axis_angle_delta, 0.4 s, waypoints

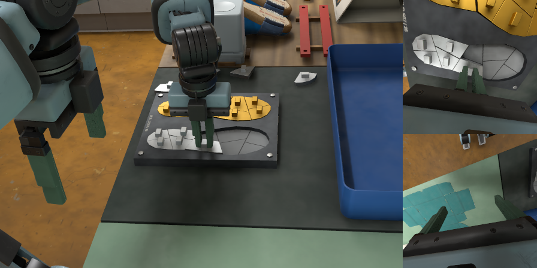R 424 -145 299, 0 0 -100, 0 100 0, 110. L 467 236 38, 0 0 -100, 100 10 0, 11. Base. Camera 715 -590 695, -23 77 -60, 97 23 -9

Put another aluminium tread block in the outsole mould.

right position: 0.0 0.0 0.0
left position: 0.0 0.0 -0.1; gripper: 0.0
